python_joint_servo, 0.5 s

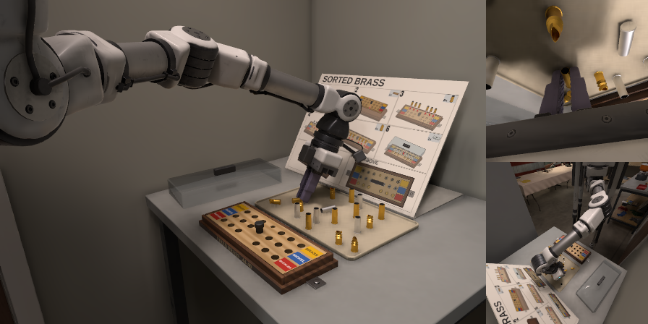R joints -14 94 119 60 72 92 4, 803 -70 20, -31 29 -90, -70 -71 1, 11. Torso joints 665. Base. Camera 73 -390 374, 79 52 -32, 53 -84 -6
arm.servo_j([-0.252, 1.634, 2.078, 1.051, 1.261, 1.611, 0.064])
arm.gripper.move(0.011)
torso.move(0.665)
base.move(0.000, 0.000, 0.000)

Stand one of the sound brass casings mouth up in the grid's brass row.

arm.servo_j([-0.397, 1.738, 2.013, 1.297, 1.265, 1.519, 0.027])
arm.gripper.move(0.007)
